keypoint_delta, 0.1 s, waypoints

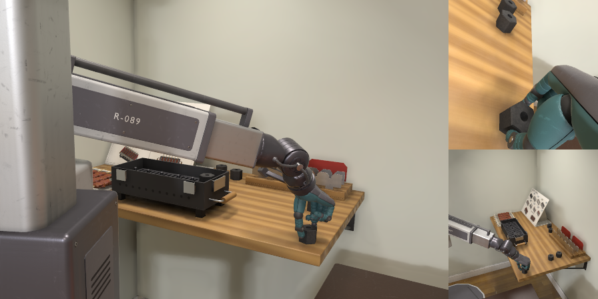R 219 398 983, 0 100 0, 74 0 67, 16, tips 15 21 122, 15 71 123, 7 33 79, -8 29 71, -16 30 62. Base. Camera 427, 1 20 98, 100 -3 0

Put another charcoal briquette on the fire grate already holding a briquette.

R500499500510500510490500491t502517495i502484497m500499496r500499496l501500499 B500500500
